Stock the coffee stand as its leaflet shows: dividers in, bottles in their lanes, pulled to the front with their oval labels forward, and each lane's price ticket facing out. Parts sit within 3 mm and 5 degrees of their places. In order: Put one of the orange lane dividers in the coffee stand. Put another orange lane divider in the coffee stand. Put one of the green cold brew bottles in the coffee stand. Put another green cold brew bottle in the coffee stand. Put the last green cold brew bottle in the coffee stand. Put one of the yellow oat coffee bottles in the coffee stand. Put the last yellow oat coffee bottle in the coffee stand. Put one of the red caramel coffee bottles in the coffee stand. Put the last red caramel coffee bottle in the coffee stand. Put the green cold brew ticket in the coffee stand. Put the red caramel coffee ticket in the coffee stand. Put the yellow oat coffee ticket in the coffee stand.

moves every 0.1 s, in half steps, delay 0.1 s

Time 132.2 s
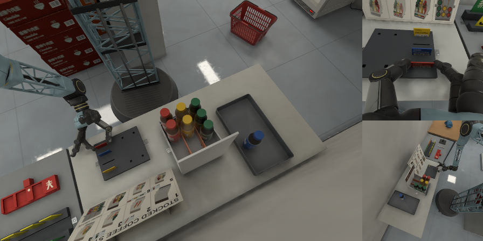C568 R394715313533557425409498459054t500459676i530616664m500537678r470620661e368565330

R500468500i500496503m500492499r500492506e510466494
R502458499i500499500r500492505e510456494
R507458502i500501499r500492505
R521464509i500501499r500492505
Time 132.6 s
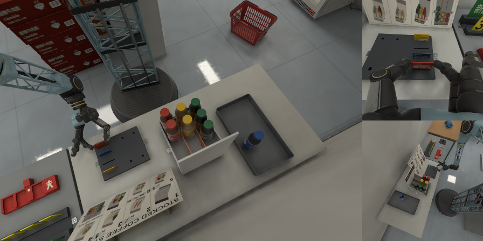C568 R394708312532557425409498459053t500460676i530606671m500537678r470610668e369559329

R544476520r500492505
R574484531r500492505
R595490540m500491498r500492504e552514487
R606494546
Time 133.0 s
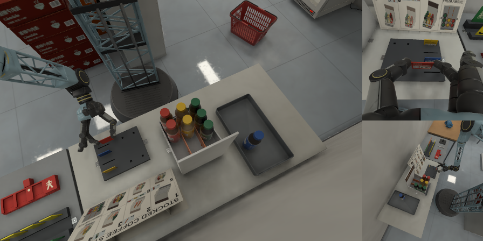C568 R406703318532558425409498459053t500460676i530603673m500537678r470600674e373555328

R611496550
R612496551r500497501
R612496551e572534491
R613496548
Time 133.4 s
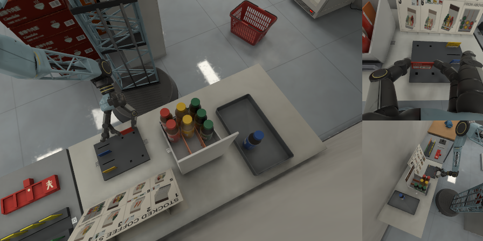C568 R430701328532558425409498459053t500460676i530603673m500537678r470595676e386561326

R614496550
R611496550500500500500
R607496548
R595502543e568536505
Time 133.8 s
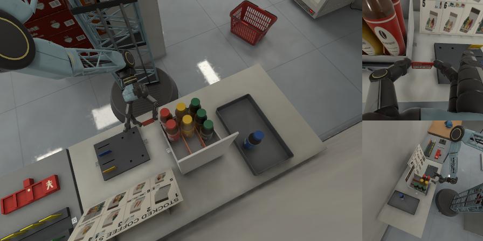C568 R455701339532558425409498459053t500460676i530603673m500537678r470594676e401569325

R577508534
R548512522
R523512509
R510510505
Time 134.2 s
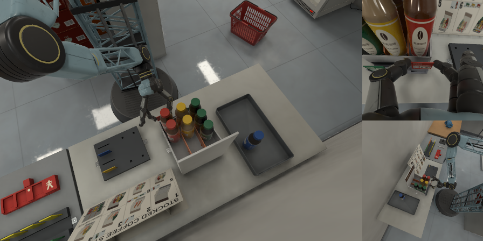C568 R469702345532558425409497459053t500460676i530603673m500537678r470594676e413577326

R504506502
hold
hold
R498500501
hold
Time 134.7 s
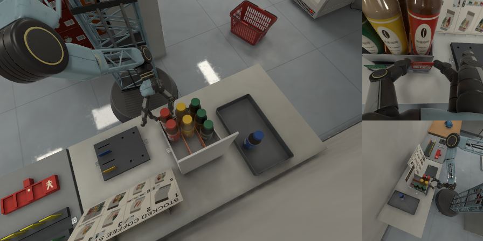C568 R470704345532557425409498459053t500460676i530603673m500537678r470594676e414579327

R500500500
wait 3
R502502499
R504504499501500502500
hold
